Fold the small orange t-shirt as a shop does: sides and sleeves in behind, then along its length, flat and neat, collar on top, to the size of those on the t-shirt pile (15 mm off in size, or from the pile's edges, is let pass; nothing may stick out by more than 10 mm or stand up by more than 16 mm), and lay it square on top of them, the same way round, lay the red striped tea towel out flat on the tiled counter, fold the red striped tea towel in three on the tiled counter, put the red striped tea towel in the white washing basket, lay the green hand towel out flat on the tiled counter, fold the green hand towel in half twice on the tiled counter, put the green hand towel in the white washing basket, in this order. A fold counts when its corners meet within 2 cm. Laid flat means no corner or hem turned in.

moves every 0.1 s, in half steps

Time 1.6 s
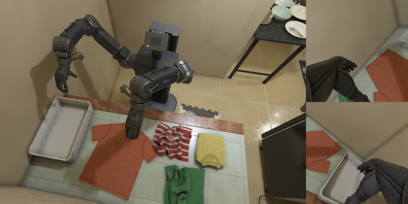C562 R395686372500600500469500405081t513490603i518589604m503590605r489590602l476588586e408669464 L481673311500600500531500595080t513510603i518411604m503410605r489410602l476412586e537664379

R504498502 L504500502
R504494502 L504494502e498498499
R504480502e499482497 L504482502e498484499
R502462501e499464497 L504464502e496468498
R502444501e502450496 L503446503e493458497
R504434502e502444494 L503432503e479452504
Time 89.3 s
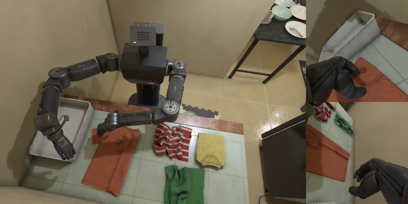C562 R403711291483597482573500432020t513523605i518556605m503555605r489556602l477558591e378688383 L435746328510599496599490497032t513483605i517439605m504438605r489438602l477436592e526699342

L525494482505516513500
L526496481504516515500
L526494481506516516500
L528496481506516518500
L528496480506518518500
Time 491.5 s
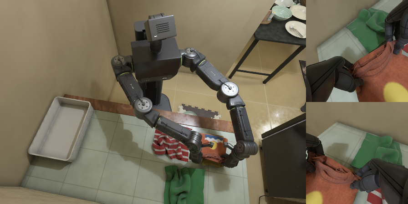C562 R572743293548583529484541410001t513532606i518546607m503545606r489538602l476540592e490694343 L601743290493591542515460590001t515465603i518448607m501455604r489459603l477458592e602692367

R499510502 L499506502
L499504502
hold
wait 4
L498498506
hold
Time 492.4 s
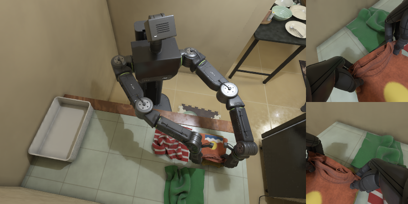C562 R572744292548583529484541410001t513532606i518546607m503545606r489538602l476540592e490695344 L602744290493591542515460590001t515465603i518448607m501455604r489459603l477458592e602692367

hold
hold
hold
L496500505
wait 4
R495496502500498500500t506546470i497473486m501485492 L497496501501500498500t504464476m503510495
R496494500t504532483i498484493m500495496r499508502l497507502 L496494498t501477488i498518493m503503498r499492501l498492502
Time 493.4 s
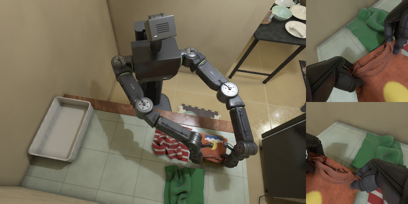C562 R572744292548583529484541410001t513532606i518546607m503545606r489538602l476540592e490695344 L602744290493591542515460590001t515465603i518448607m501455605r489459603l477458592e602692367

R494494498497498501500t500502497i500511500m500512499r497523503l497520503 L495494496t498506500i499496499m502485501r499481502l498481503
R494496498t499476499i499525499m500522499r498532501l500530500 L495496496498500499500t497528501i500481499m501476501r499473501l499473501
R495496496496500500500t499470499m501525499r500525499l503525498 L495496496t498532501i501479499m501474500r500477499l501480499
R496496494496500500500t499472498i498520497r502513498l503514497 L495496496496500500500t499527499i501483498r502486498l501488498
R494496493496500500500t500488499i499508499m500508500r503506498l502507498 L494496493496500500500t500510499i500494499m501494499r502493498l502492498
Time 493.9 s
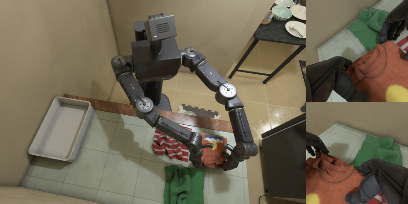C562 R572743291547584528485539409056t512505604i517573605m504573605r488572603l476573592e491695344 L601744288493591541515461591058t513496604i518426605m503426605r489428603l475428593e600692366

R494496493496500500500t500498500i500502500m500502500 L496496494494500499500t500501500r501497499
R494498493496500500500 L494496493493500501500i500501500
R494498493495500502500m500499500 L496496494
R494496493493500501500 L495496496495500502500i500501500
R493496495 L495496496494500499500
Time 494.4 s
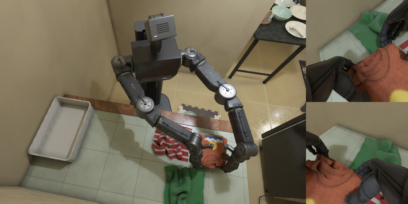C562 R571743288546585525485535408056t512505605i517573605m504574605r490574602l477575592e492695344 L601743286492593537516464592056t513495605i518426605m503426605r490426602l477425592e599693365

R495496496494500499500 L495496496494500499500
R495496496494500499500 L495494496494500499500
R495496496493500501500 L495496496493500501500
R495496496 L495496496
R495496496496500500500 L495496496495500502500
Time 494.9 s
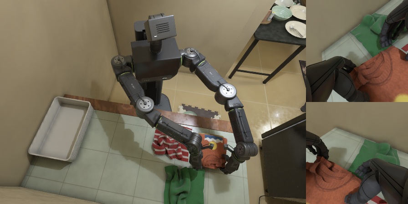C562 R571743287546586521485531406056t512505605i517573605m504573605r490575602l477575592e492695344 L601743284492594533516468593056t513495605i518427605m503426605r490426602l477425592e599693365

R495496496496500500500 L494496498495500502500
R494496498494500499500 L494496498494500499500
R494496498493500501500 L496496498494500499500
R494498498 L496496498494500499500
R496498498496500500500 L496496498495500502500
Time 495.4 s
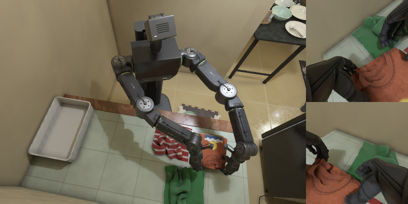C562 R571742285545587518484527405056t512505605i517573605m504573605r490575602l477575592e491694344 L601743283491595529516472595056t513495605i518427605m503426605r490426602l477425592e600693366

R496498500496500500500 L496496500495500502500
R496496500496502500500
R496496500496500500500 L495496502496500500500
L497496501
hold
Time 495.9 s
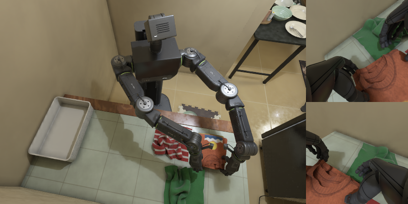C562 R571742284545588515484525404056t512505605i517573605m504573605r490575602l477575592e491694344 L600742282491596527516475595056t513495605i518427605m503426605r490426602l477425592e601693367

hold
hold
R496482500 L495496502498500499500
R496468500 L496494500496500500500
R496456500497500501500 L496490498493500501500
R493456501497498503500 L496490498493500501500
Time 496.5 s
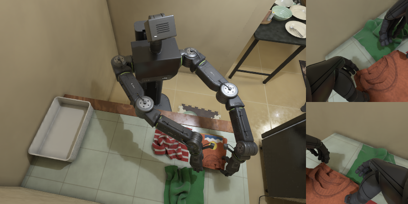C562 R571738284545588515484525404056t512505605i517573605m504573605r490575602l477575592e491692344 L600742281490596525516477596056t513495605i518427605m503426605r490426602l477425592e602693367

R484458506493494506500 L497488497493500501500
R471460512490492509500 L494486498493500501500
R455460520489490511500 L494484499491500501500
R441462525488488512500 L495484502491500501500
R433466530488486512500 L498482506491500501500
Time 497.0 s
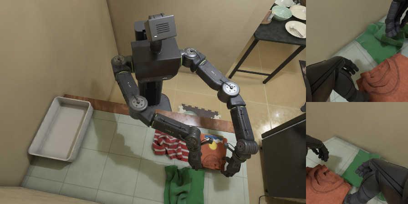C562 R564730286539592511488517402056t512505605i517573605m504573605r490575602l477575592e482686340 L600739280490598519517483597056t513495605i518427605m503426605r490426602l477425592e604692369

R428470532488486512500 L497480507492500499500
R428478530490486513500 L497478507490500498500e518486514
R430482527490486513500 L499478508490500498500
R433486524493486512500 L498478510492502499500
R434488522493486512500 L498480510492500499500
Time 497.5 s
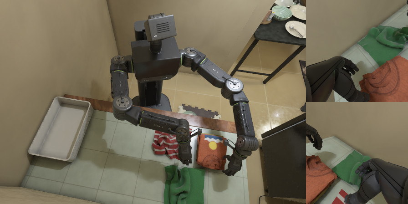C562 R551726291530595507496508400056t512505605i517573605m504573605r490575602l477575592e465680337 L600736281491599513517488598056t513495605i518427605m503426605r490426602l477425592e609690373

R436490518493486512500 L498482510492500499500
R436490516493486512500 L498482510492500499500
R440492513493486512500e446484503 L498484510492500499500
R442494512493488510500e450484505 L500486511492500499500
R447496512494490508500 L498488510
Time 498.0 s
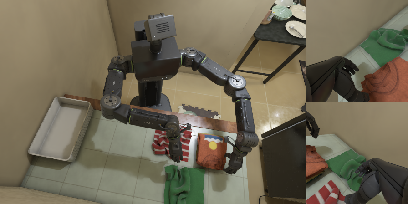C562 R537724294521598503507501400056t512505605i517573605m504573605r490575602l477575592e452676337 L600732282492599507517495598056t513495605i518427605m503426605r490426602l477425592e613688377

R454496511495490507500 L498490510496500500500
R468498508498494506500
hold
L499498502498500499500
R497498501 L499498502
